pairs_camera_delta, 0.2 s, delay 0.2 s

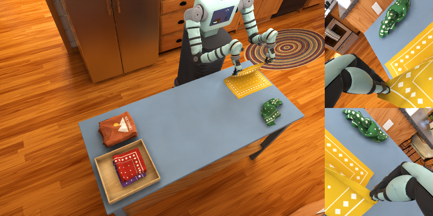R 520 -252 1556, -7 47 88, 36 83 -42, 0, tips 9 40 104, 15 40 105, 3 44 108. L 785 -350 1634, -9 48 87, -50 -78 38, 0, tips 14 -35 106, 14 -42 105, 6 -40 107. Base. Camera 2098, 3 -57 -82

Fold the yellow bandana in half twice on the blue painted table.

R: position x=+11 y=+35 z=+3 rotation rx=+5.2 ry=+0.0 rz=+3.6 thumb thumb_x=+6 thumb_y=+15 thumb_z=-6 index index_x=+1 index_y=-10 index_z=-4 middle middle_x=+1 middle_y=-11 middle_z=-5 | L: position x=+11 y=+34 z=+2 rotation rx=+4.4 ry=-3.7 rz=-0.2 thumb thumb_x=+1 thumb_y=-20 thumb_z=-7 index index_x=+2 index_y=+12 index_z=-5 middle middle_x=-2 middle_y=+7 middle_z=-4 | base forward=+0 left=+0 turn_left=+0.0
